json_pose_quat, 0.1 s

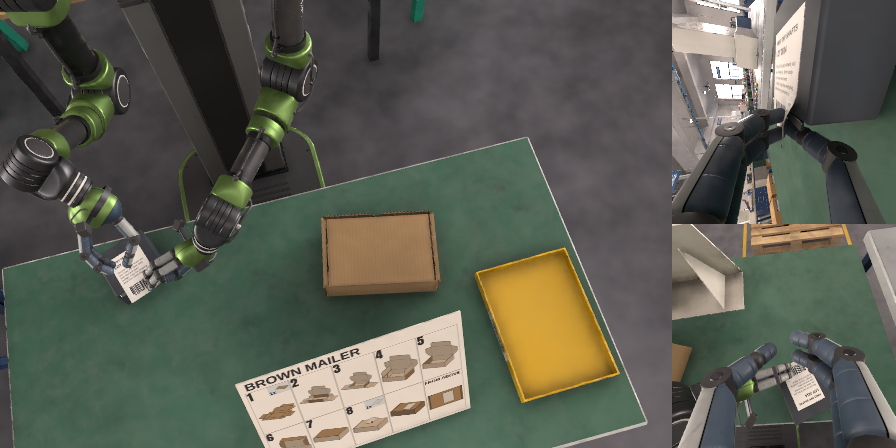R 467 -220 1084, 64 0 -77, 0 -100 0, 15, tips 0 -16 145, 12 15 147, -12 15 147. L 444 -213 879, 24 -92 -31, -8 30 -95, 0, tips 0 6 144, 12 -6 146, -12 -5 146. Base. Camera 940 129 2210, -36 5 -93, 25 97 -4
{"right": {"position": [0.467, -0.220, 1.084], "rotation": [0.001, -0.939, 0.001, -0.343], "gripper": 0.015, "thumb": [0.000, -0.016, 0.145], "index": [0.012, 0.015, 0.147], "middle": [-0.012, 0.015, 0.147]}, "left": {"position": [0.444, -0.213, 0.879], "rotation": [0.076, -0.102, 0.802, -0.583], "gripper": 0.000, "thumb": [0.000, 0.006, 0.144], "index": [0.012, -0.006, 0.146], "middle": [-0.012, -0.005, 0.146]}, "base": [0.000, 0.000, 0.000]}

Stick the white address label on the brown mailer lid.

{"right": {"index": [0.012, 0.016, 0.146], "middle": [-0.012, 0.015, 0.146]}, "left": {"position": [0.444, -0.214, 0.904], "rotation": [0.140, -0.055, 0.812, -0.564], "thumb": [0.000, -0.013, 0.133], "index": [0.012, 0.012, 0.137], "middle": [-0.012, 0.011, 0.138]}}
